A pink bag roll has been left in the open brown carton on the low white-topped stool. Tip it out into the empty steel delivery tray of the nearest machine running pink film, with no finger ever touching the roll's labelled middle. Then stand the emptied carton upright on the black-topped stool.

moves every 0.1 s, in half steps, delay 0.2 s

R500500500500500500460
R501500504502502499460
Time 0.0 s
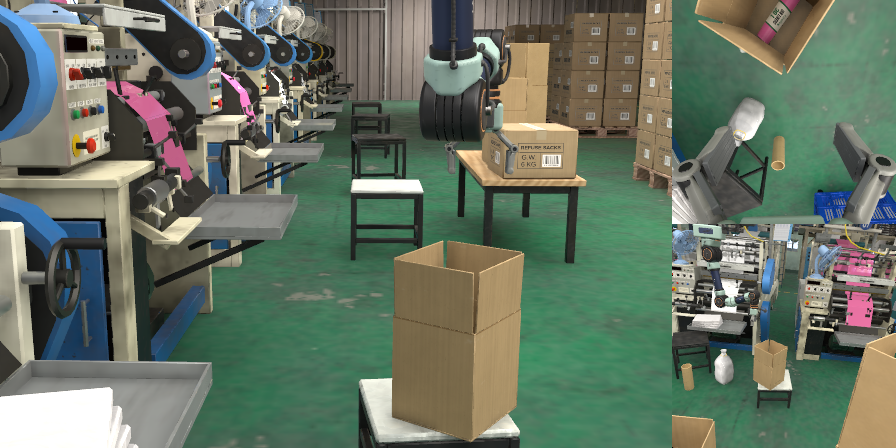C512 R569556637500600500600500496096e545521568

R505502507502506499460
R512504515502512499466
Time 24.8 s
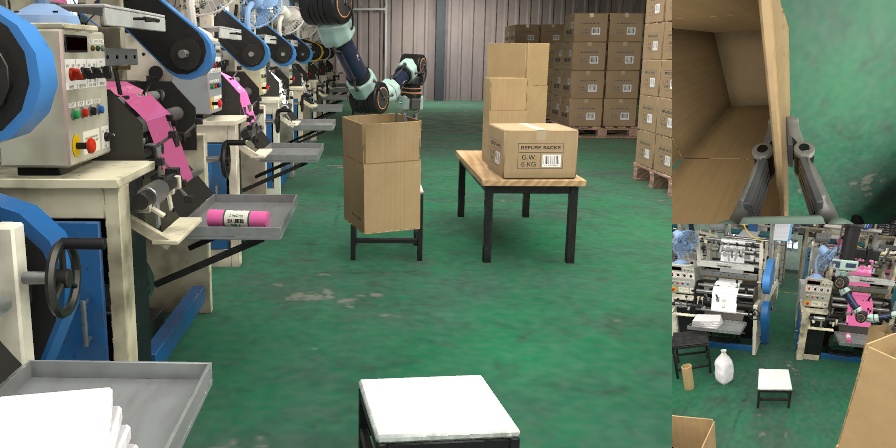C512 R561566937496600505595502530003e526532871

B467490455
B463489447
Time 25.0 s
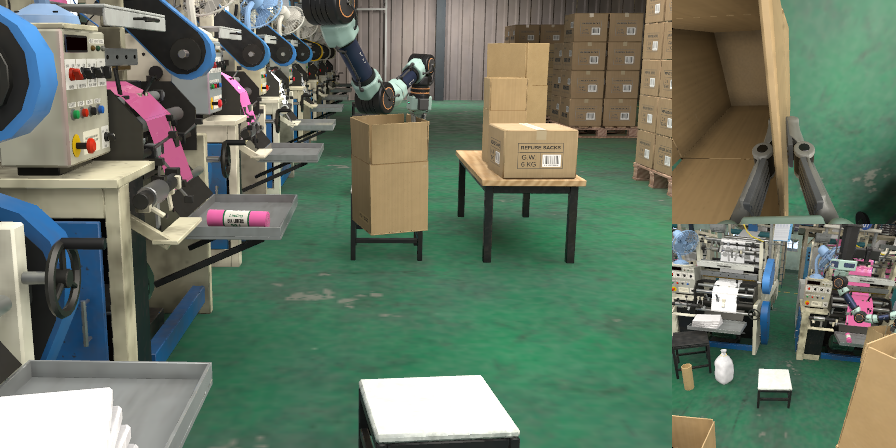C512 R570566929496600505597502525003e531532866

B458488441
B453488435
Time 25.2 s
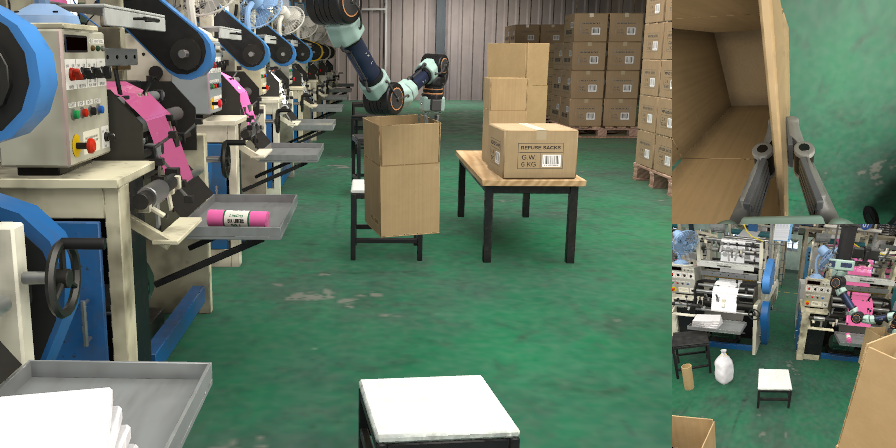C512 R580566917497600505598502519003e537532857

B449487431
B446486426
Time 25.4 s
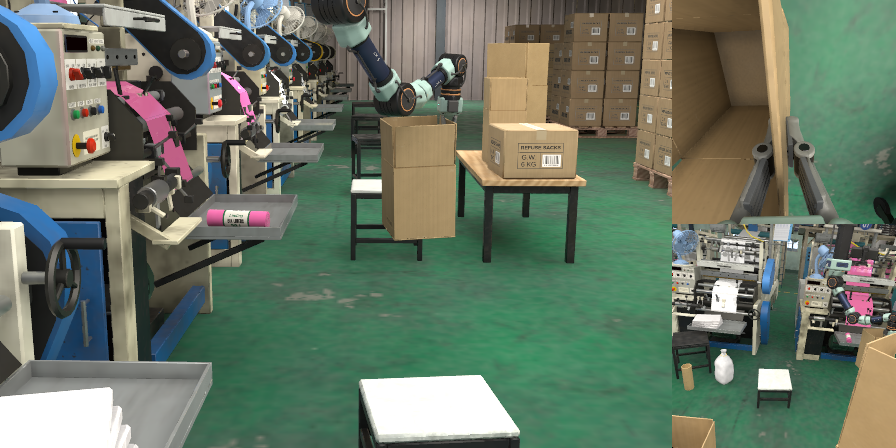C512 R593566902497600505599502510003e545532845

B445485424
B442485419
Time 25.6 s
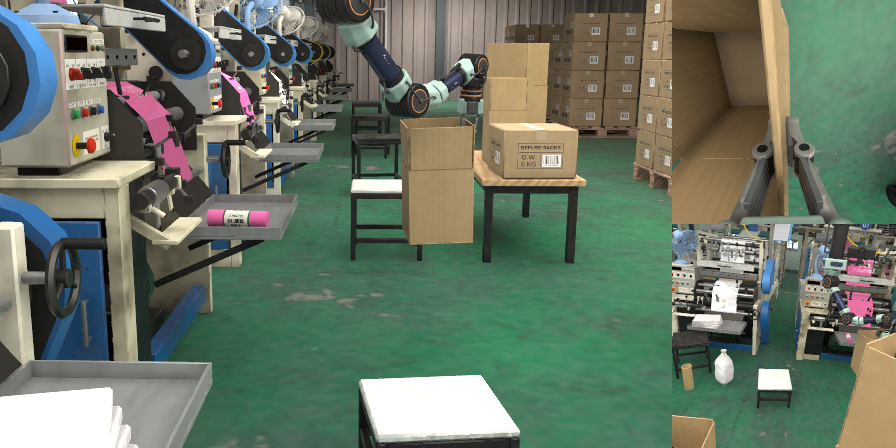C512 R606566881498600506600502500003e553532830

B440485416
B440485417
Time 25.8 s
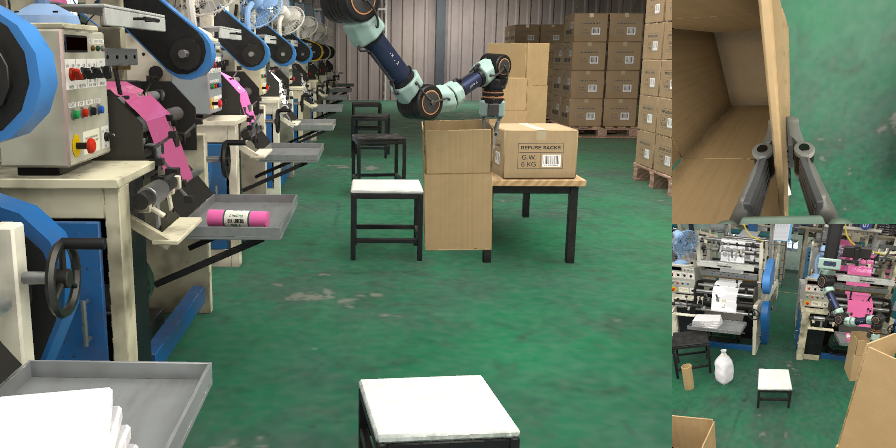C512 R618566857498600506599502488003e559532813

B439485417
B440485418
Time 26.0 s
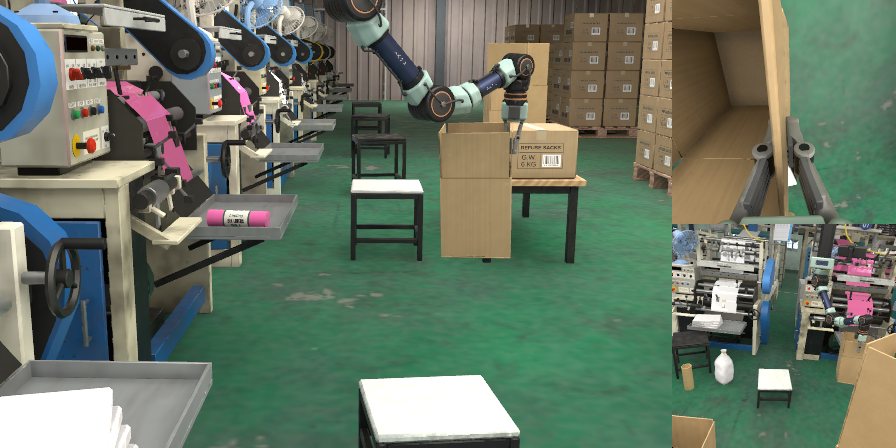C512 R629566829499600506597502476003e564532793

B440485418
B441485418
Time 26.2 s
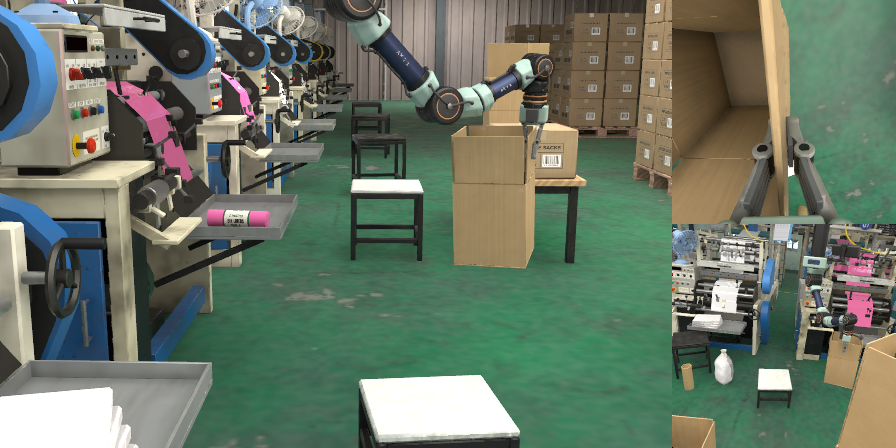C512 R635566801500600506593502464003e566532772

B444486422
B447486426
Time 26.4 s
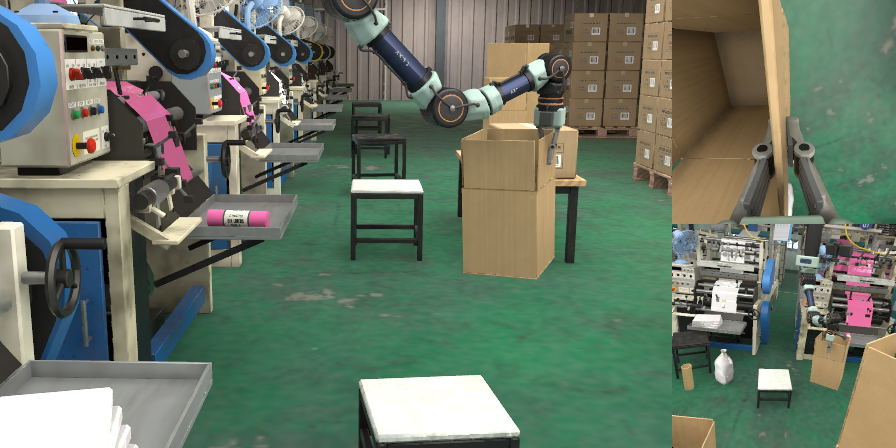C512 R637566772501600506588503453003e566532752

R499498503499500503500 B451487432
B454487436
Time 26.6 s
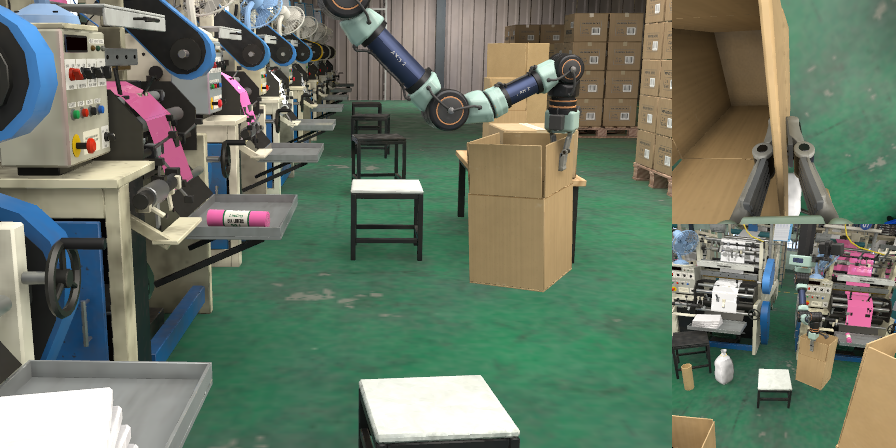C512 R637566750501600506583502445003e563532732

B458488442
B463490450
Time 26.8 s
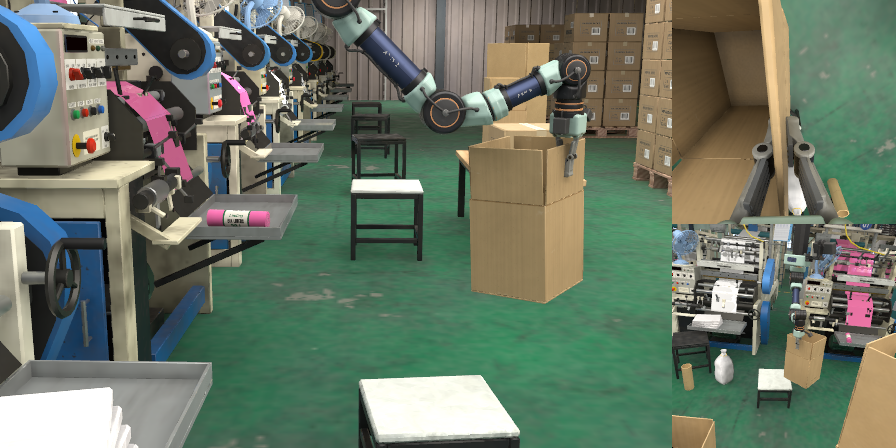C512 R633566720501600505576502435003e559532716

B467491455
B474492462
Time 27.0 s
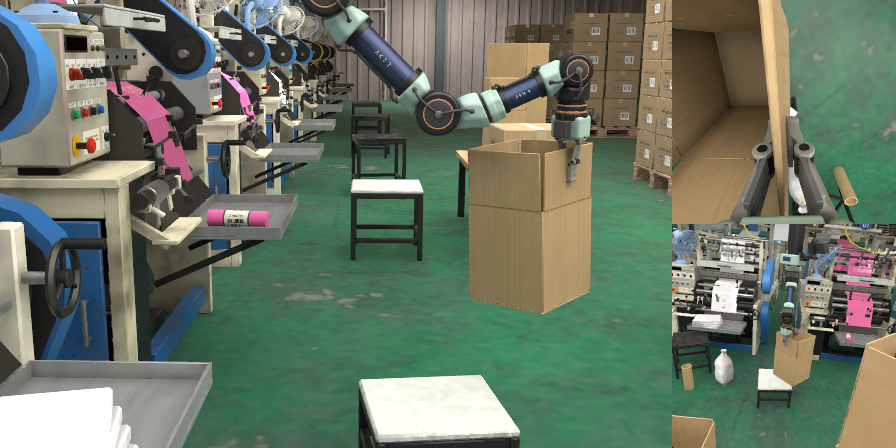C512 R628566699502600505569502428003e555532703

B480493471
B485495479
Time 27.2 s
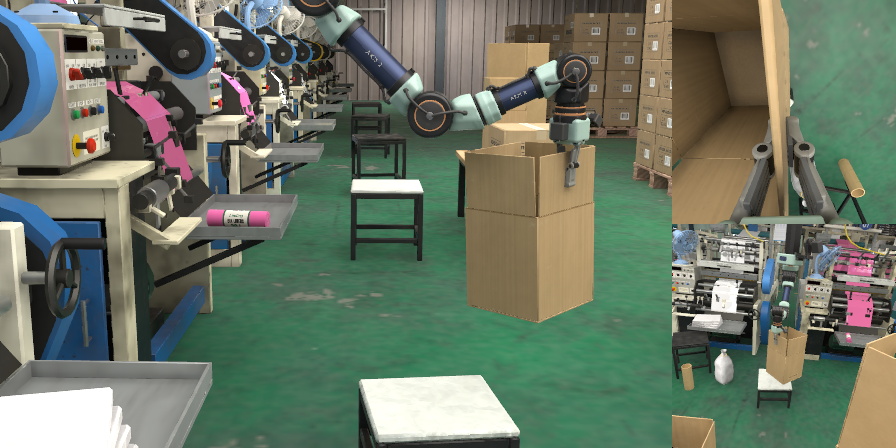C512 R623566684502600505564502423003e550532692

B491497488
B497499494
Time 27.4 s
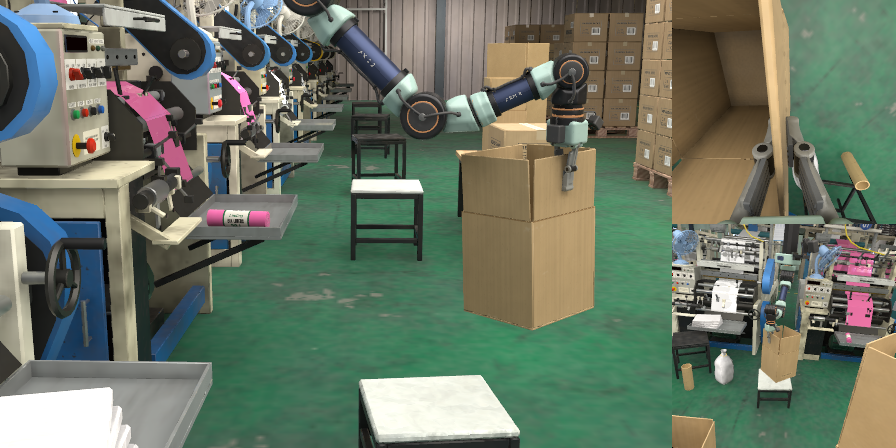C512 R619566673502600505561502420003e547532685

B500496494
B500491488
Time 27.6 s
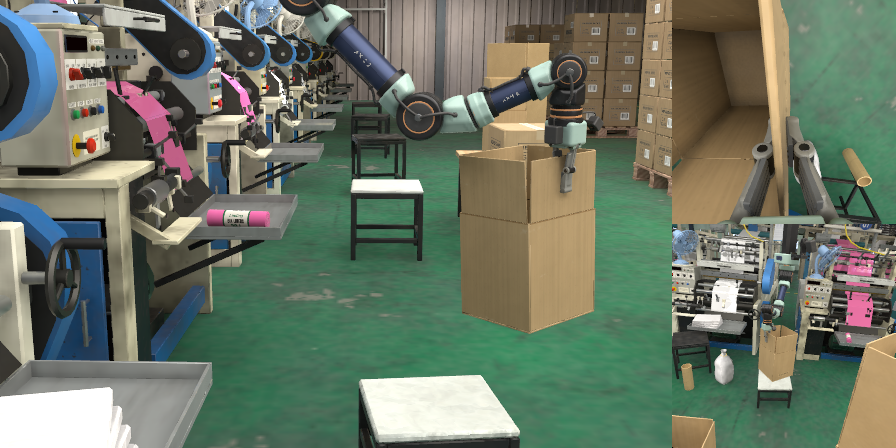C512 R617566669502600504559502419003e545532682

R501498497502500499500 B499484480
B499477471
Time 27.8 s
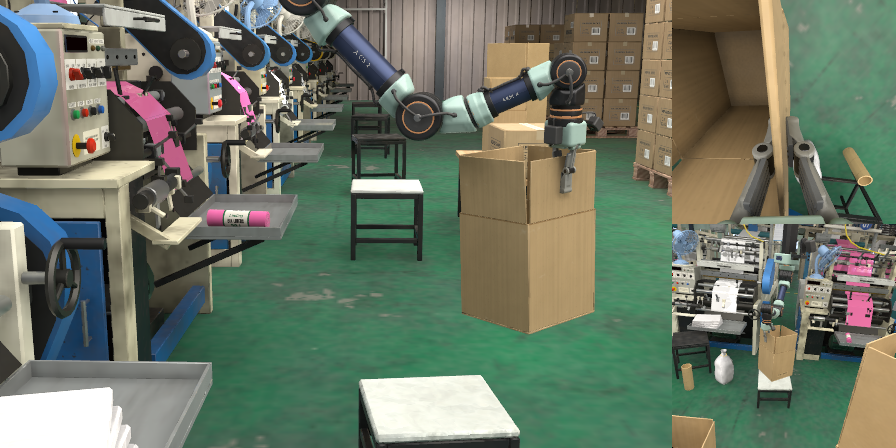C512 R617566668502600505558502419003e545532682

R501498497503500501500 B499471463
B498466455
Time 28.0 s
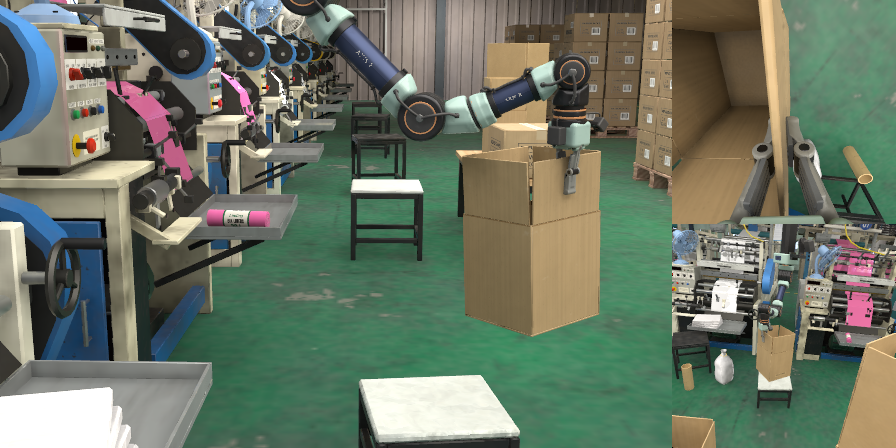C512 R618566662503600505556502417003e546532677

B498461449
B497455441
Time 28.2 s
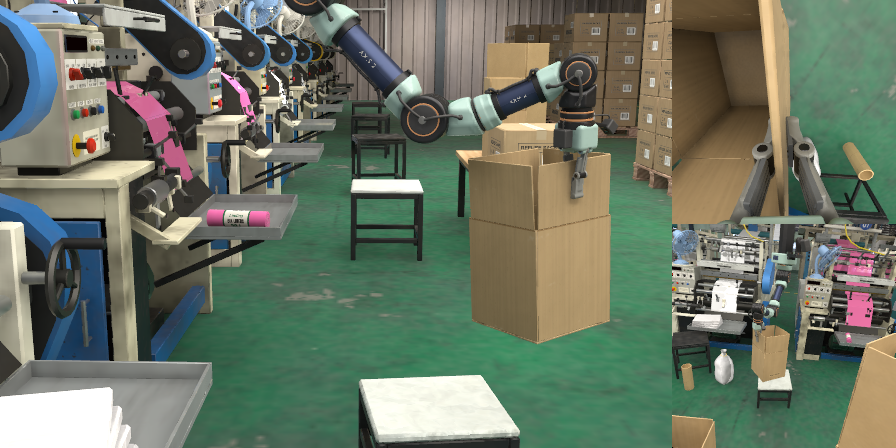C512 R619567650503600505552502414003e548532669

B497451435
B496447431
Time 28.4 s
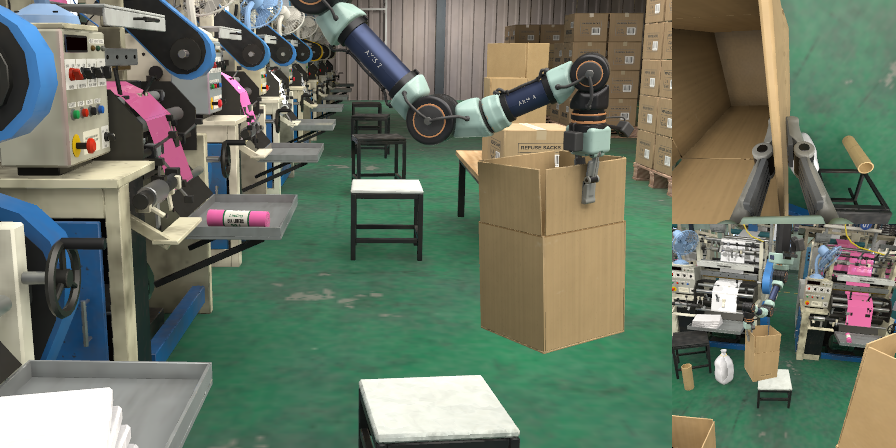C512 R619567633503600505545503411003e550532657

B496445427
B496442424
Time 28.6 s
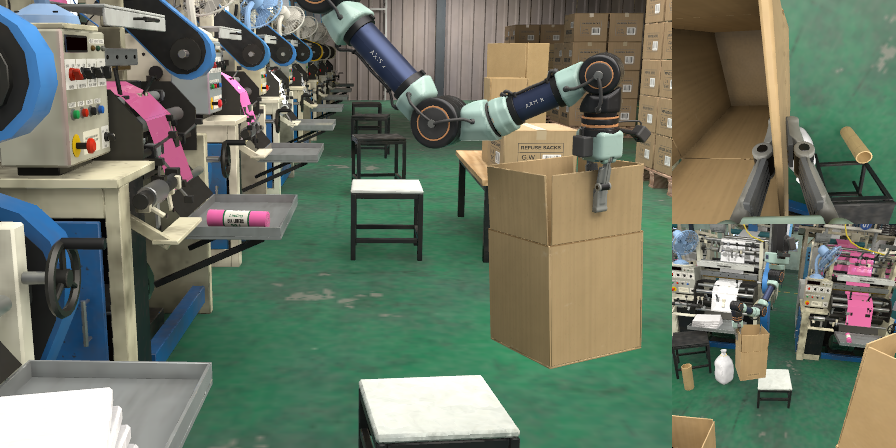C512 R618566611504600504536502407003e551532642

B495440421
B495437418
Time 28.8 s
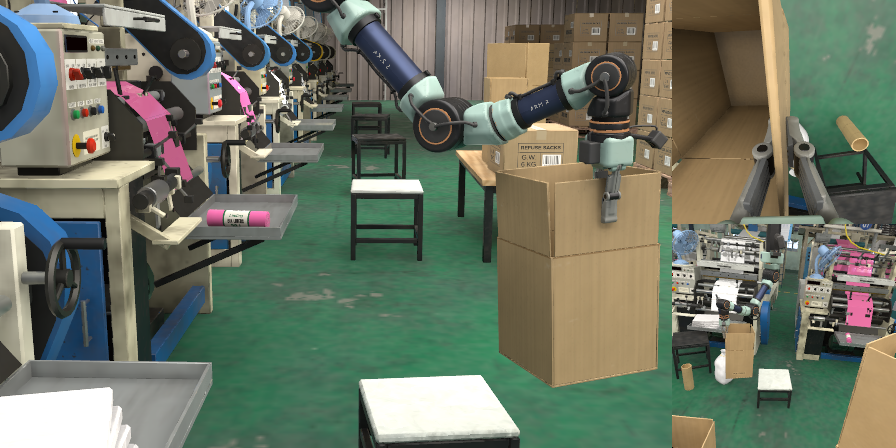C512 R613566586504600504526503403003e550532625

B495437417
B495436415
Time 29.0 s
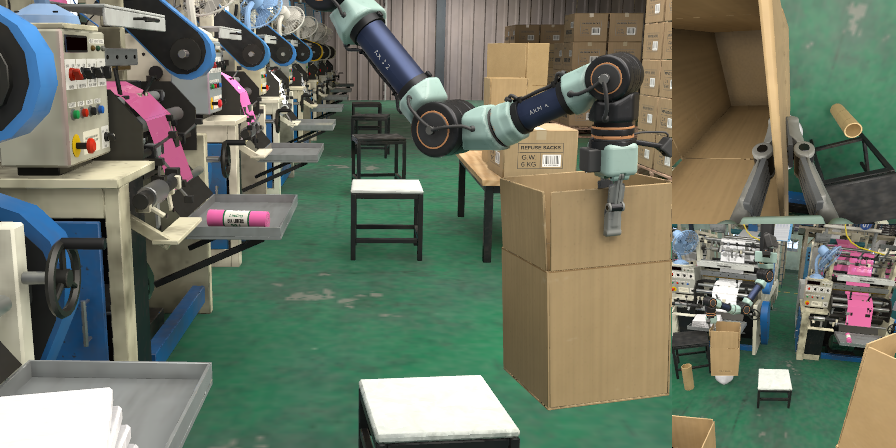C512 R608567568505600504517503402003e548532606

B494437416
B494437418
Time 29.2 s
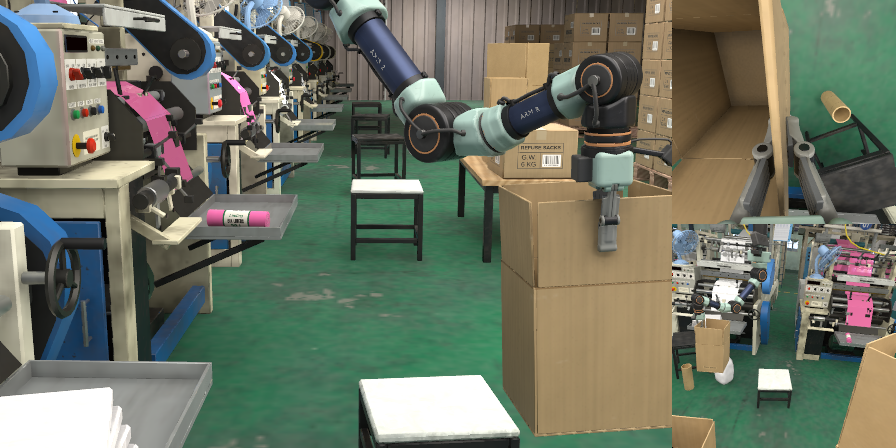C512 R598566541505600503505503400003e542532587

B495439421
B496441422
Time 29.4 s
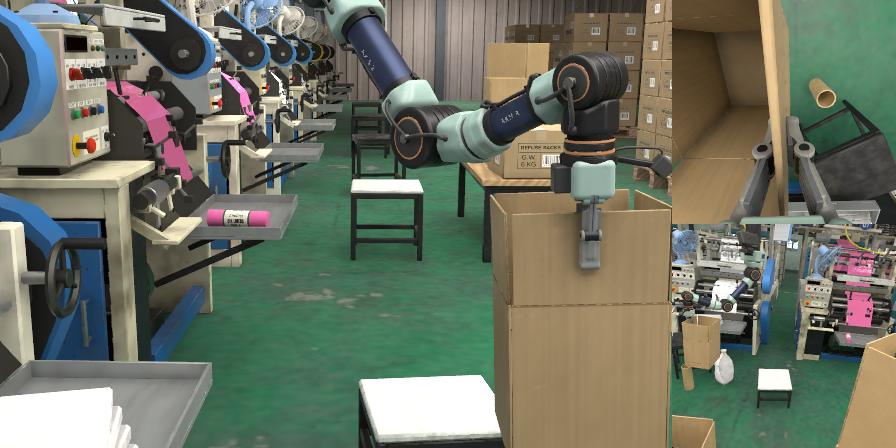C512 R584566516506600502492503400003e535532568

B496444426
B496448432
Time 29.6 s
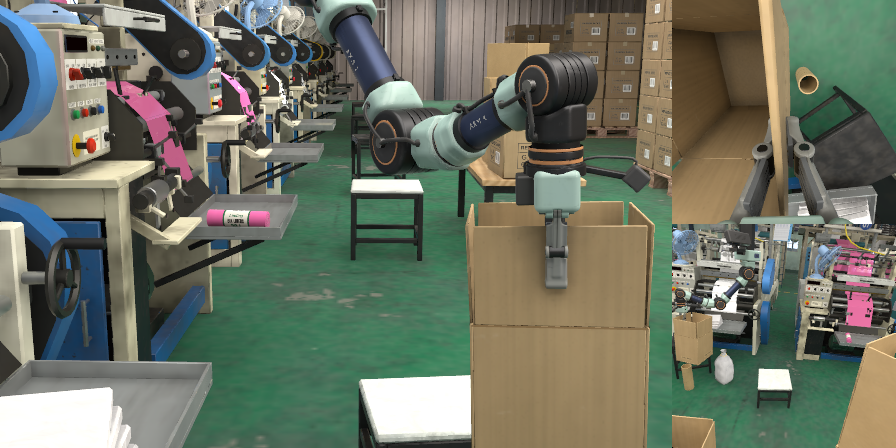C512 R567566494506600502480503402003e525532552

B497451436
B498456442
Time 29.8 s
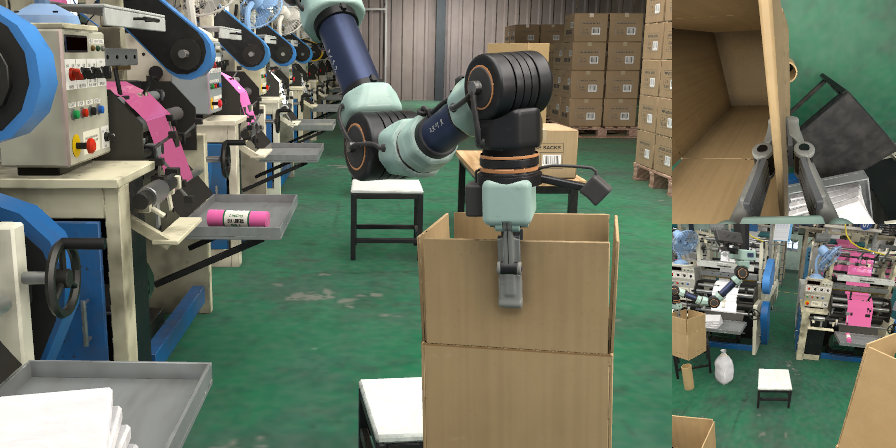C512 R549566474506600501469502405003e515532538

B498462449
B498467456
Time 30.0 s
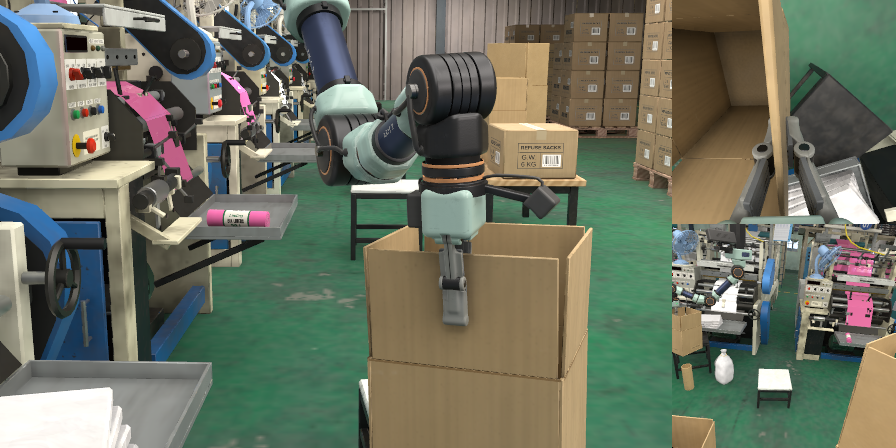C512 R528566456506600500458502409003e504532526

B499473464
B499479472
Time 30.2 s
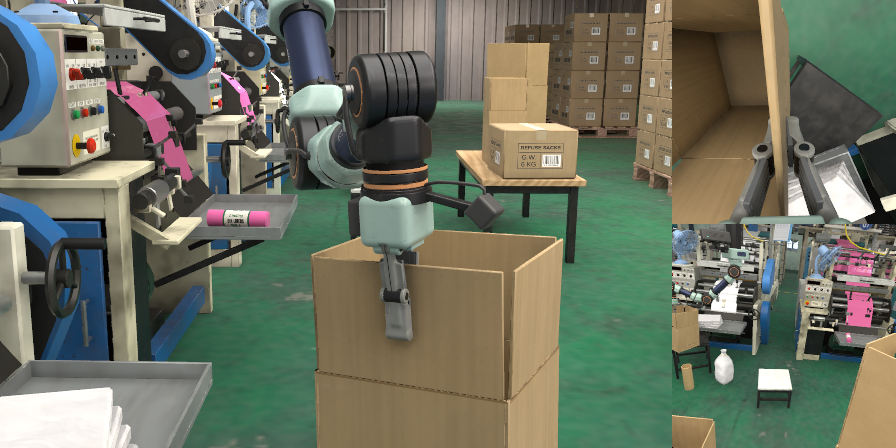C512 R513566446506600500450503413003e495532518

B500485480
B500491489
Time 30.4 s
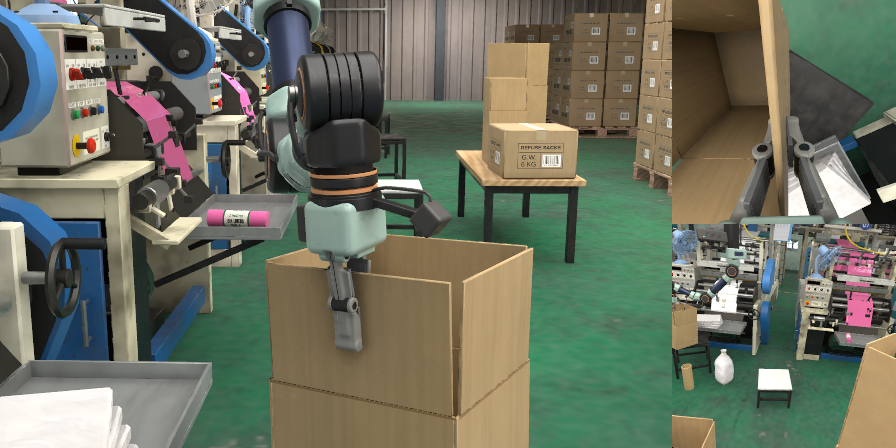C512 R501566439506600499446502416003e488532512

hold
hold
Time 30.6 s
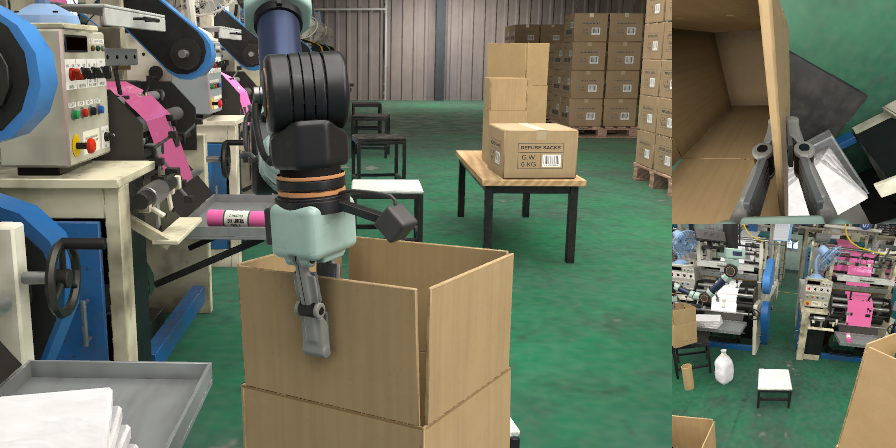C512 R496566436506600499443502418003e484532509

hold
hold
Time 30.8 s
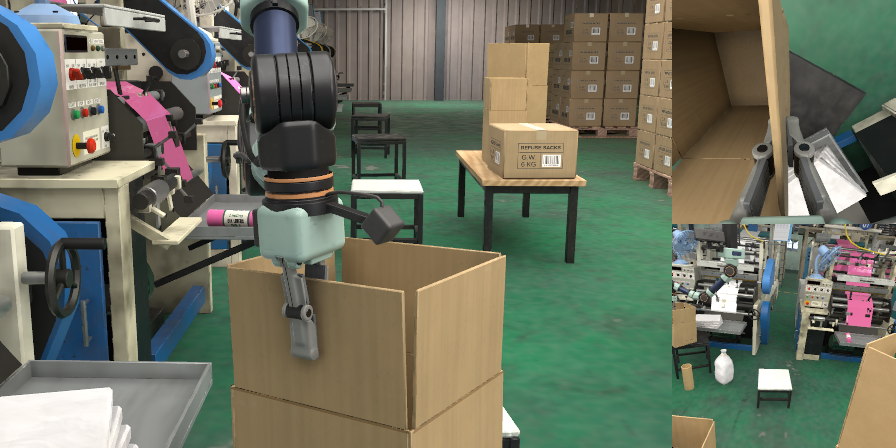C512 R493566435506600499442502418003e483532508

hold
R491500499502504499500
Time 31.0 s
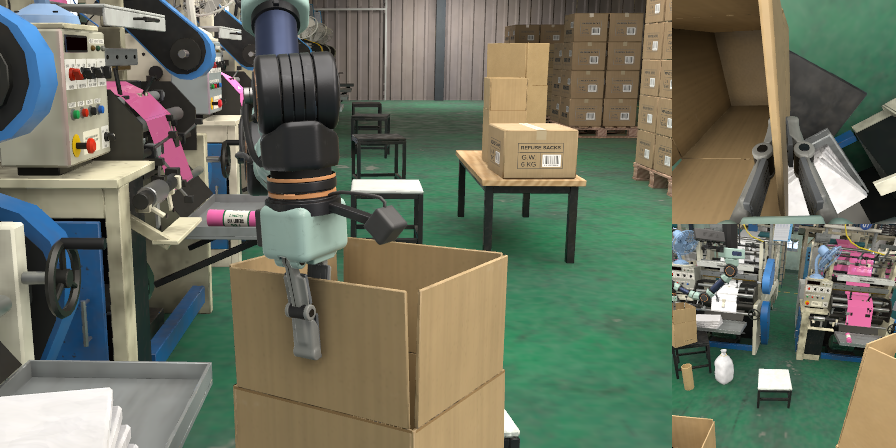C512 R494566436506600499442502418003e483532508

R480502499502510499500
R461506499504516499500
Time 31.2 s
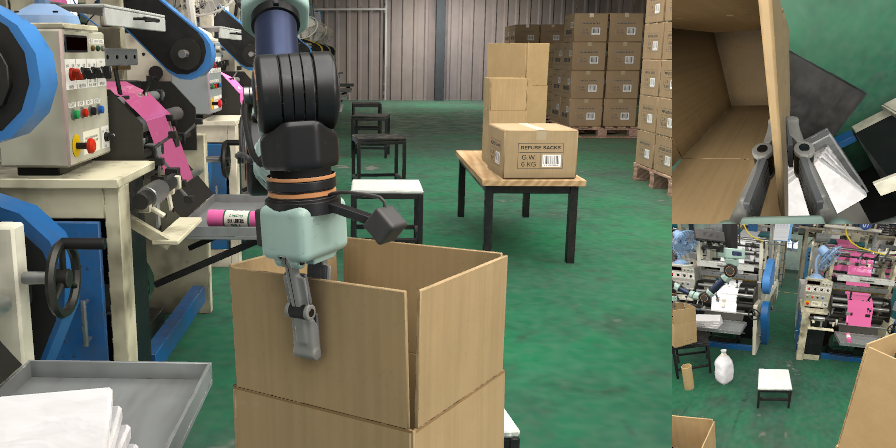C512 R494566435506600499442502418003e483532508

R444508499504522499500
R428512496506530498500
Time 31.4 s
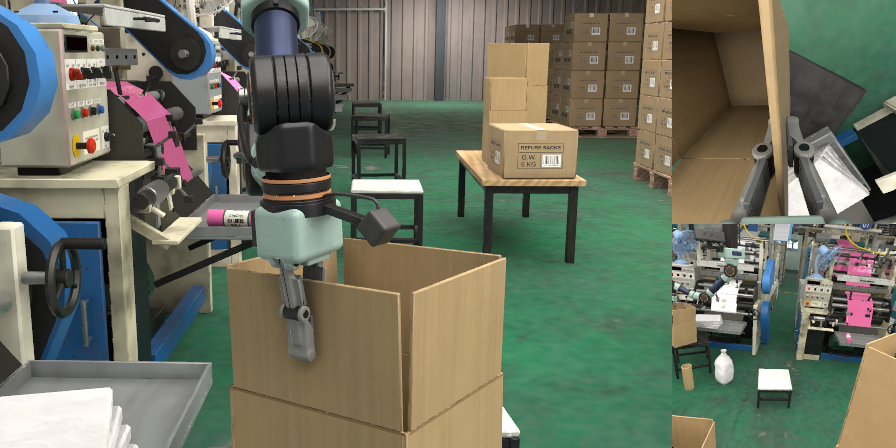C512 R492567435505600499439502420003e482532509

R420514497506536500500
R418514495506536500500
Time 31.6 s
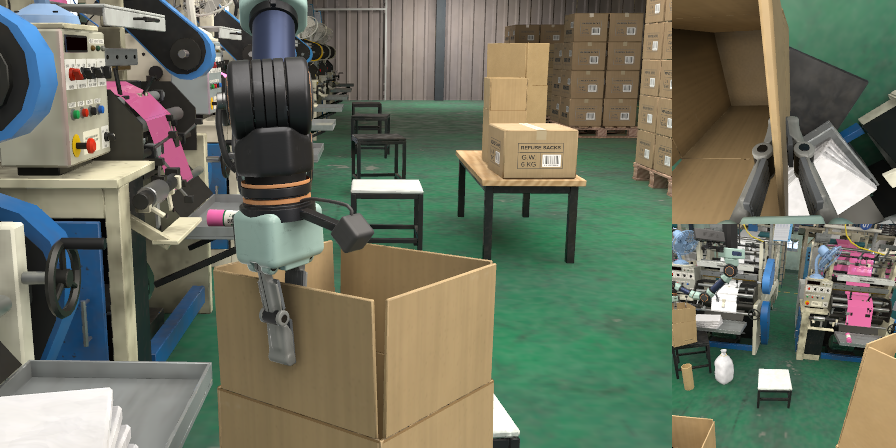C512 R487568435506600499433503425003e480532509

R422512496504534501500
R429512498504528499500
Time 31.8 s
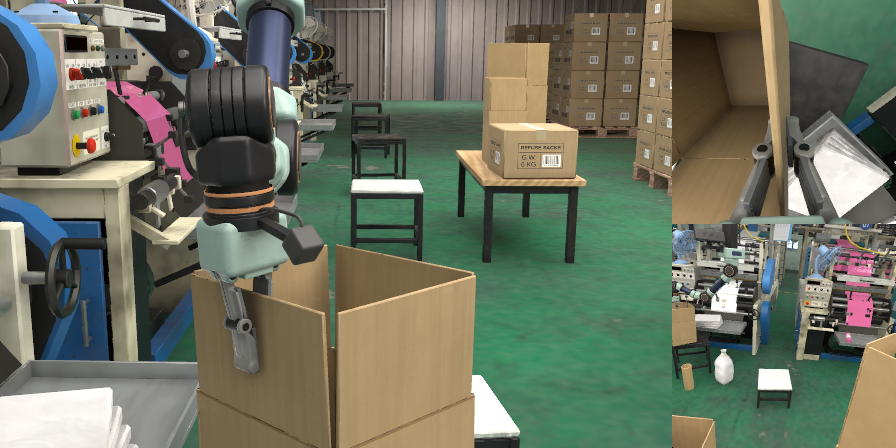C512 R478570435506600501424505435003e476532508

R438512499504522499500
R453510498504514499500
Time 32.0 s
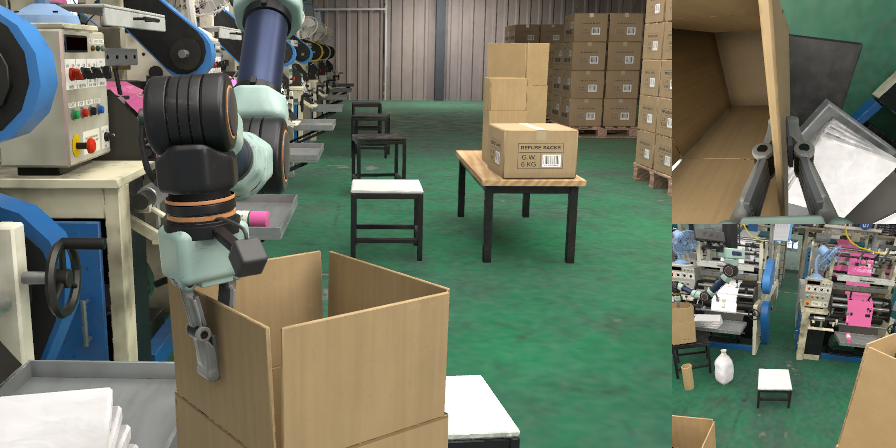C512 R469571434506600501416505446003e472531508

R467508497502508499500
R478504497
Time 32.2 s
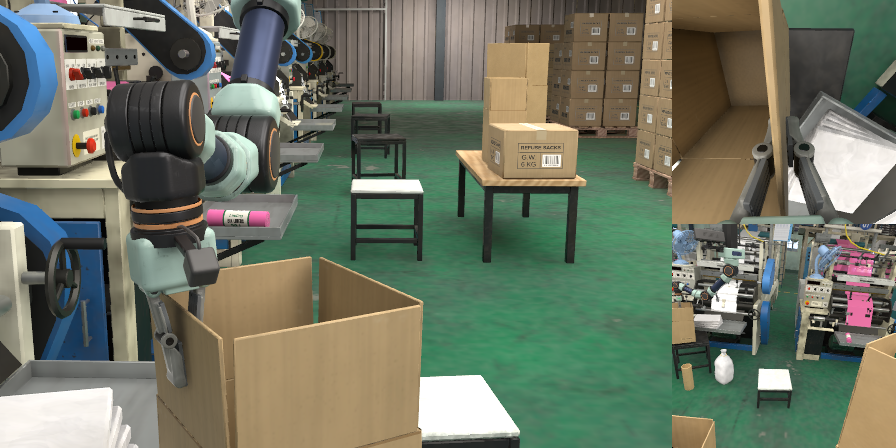C512 R462573434506600502412506454003e469530507

R487502500
R494500500
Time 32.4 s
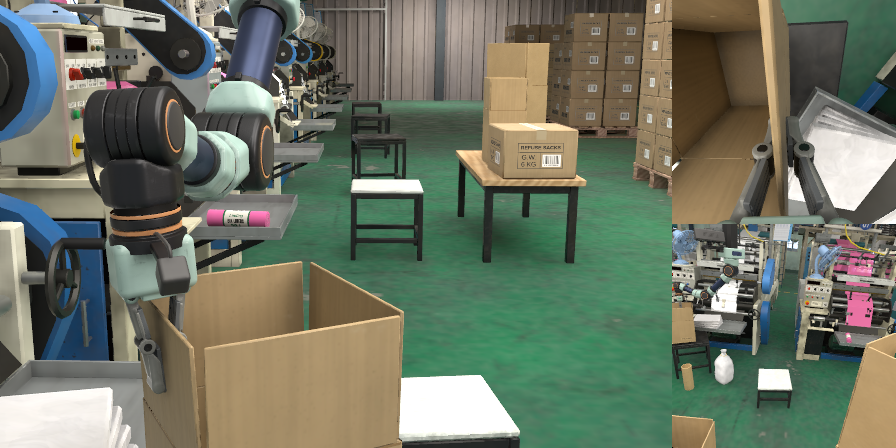C512 R458574434506600502410506457003e467530507

hold
hold
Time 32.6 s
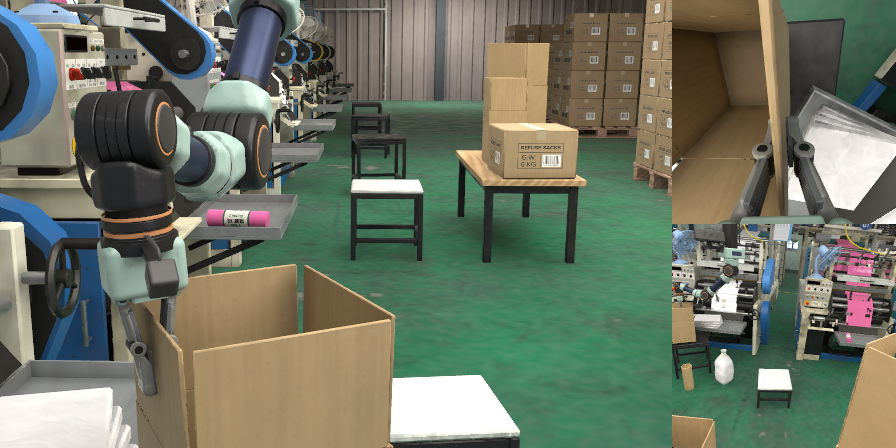C512 R457575434506600502410506457003e466530507

hold
R502502499
R502508499
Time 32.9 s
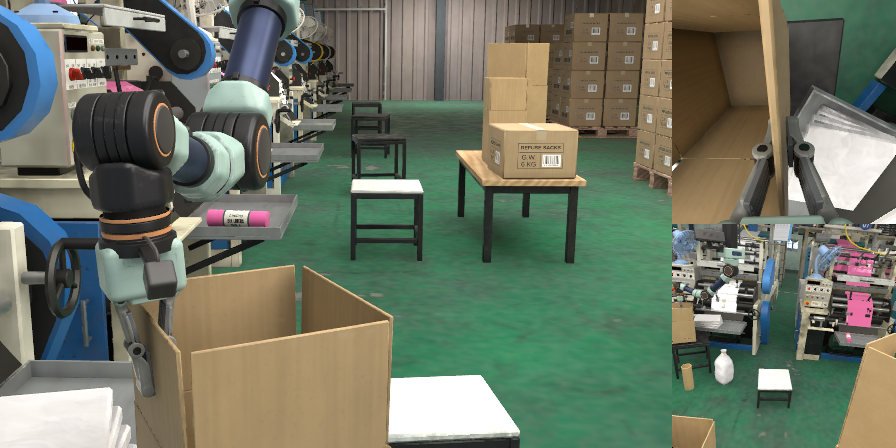C512 R457575434506600502410506457003e466530507

R500510500
R500510500
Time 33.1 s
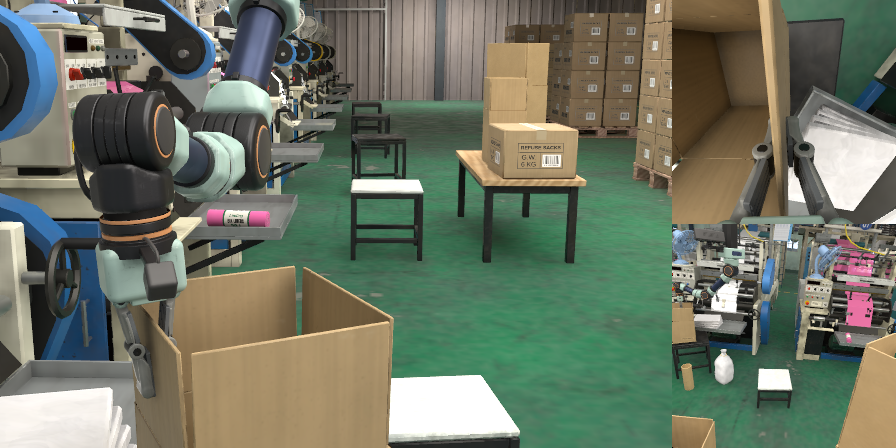C512 R457575434506600502410506457003e466530507

R499508498
R500508500
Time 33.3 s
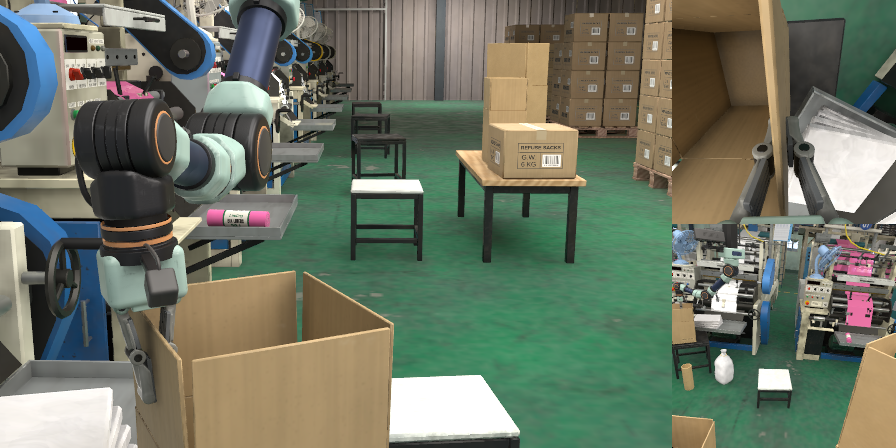C512 R457577434506600502410506457003e466530507

R500508500
R500510500
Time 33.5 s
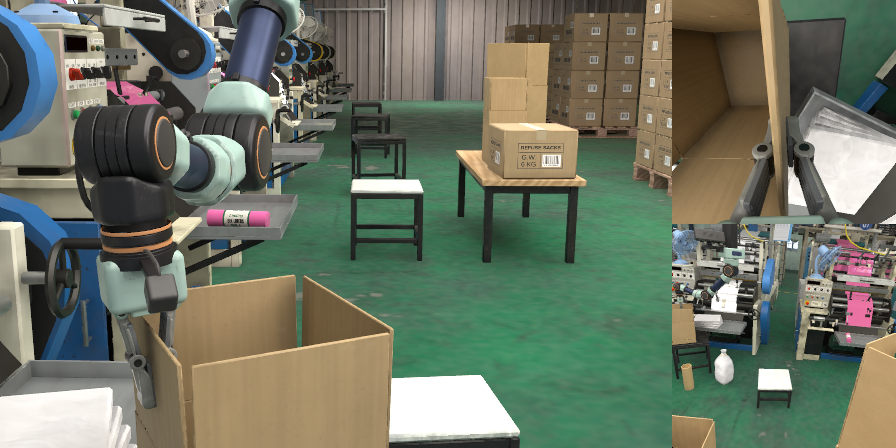C512 R457578434506600502410506457003e466530507

R500510500
R500510500
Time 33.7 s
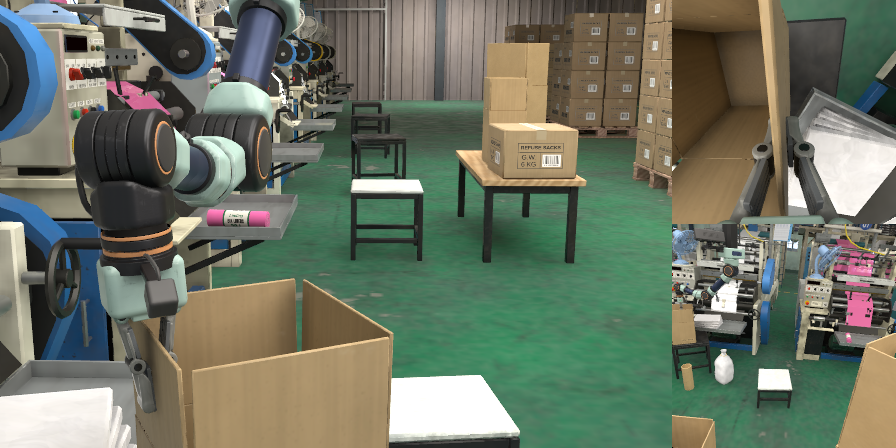C512 R457579434506600502410506457003e466530507

R503498501
R503498501
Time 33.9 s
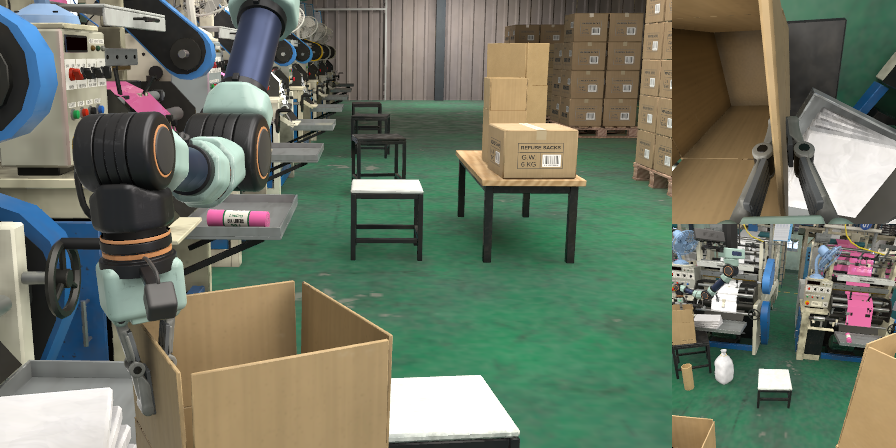C512 R456579433506600502410506457003e466530507

hold
hold
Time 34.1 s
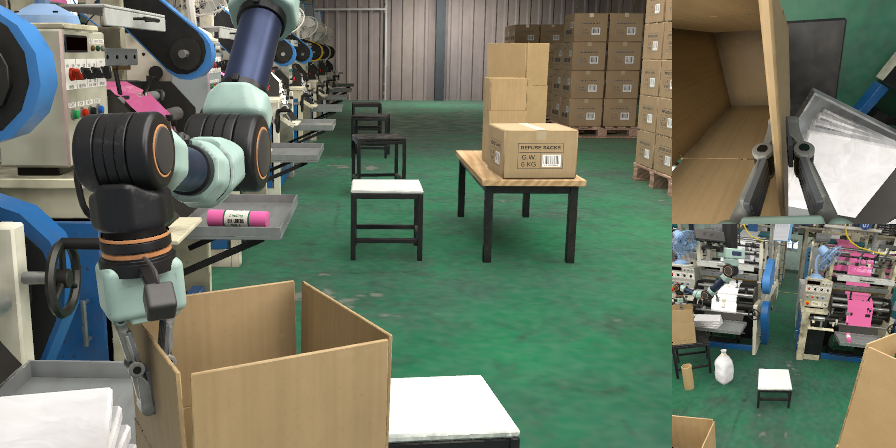C512 R457579434506600502410506457003e466530507

hold
hold
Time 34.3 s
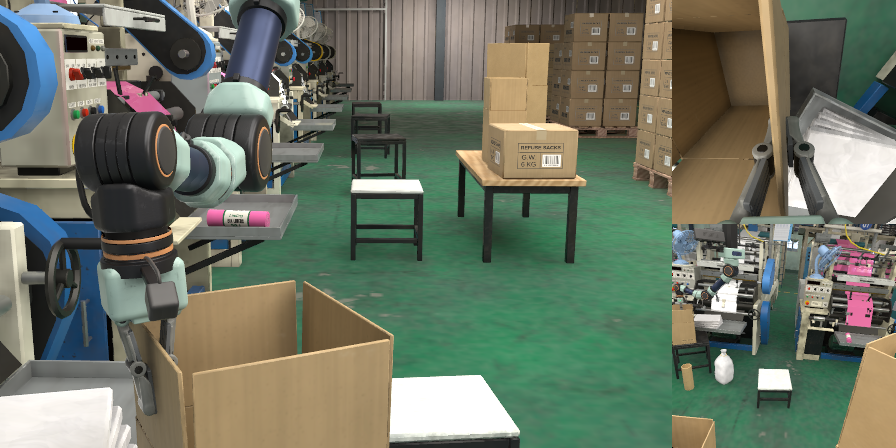C512 R457579434506600502410506457003e466530507

R502500499500500500516
hold
hold
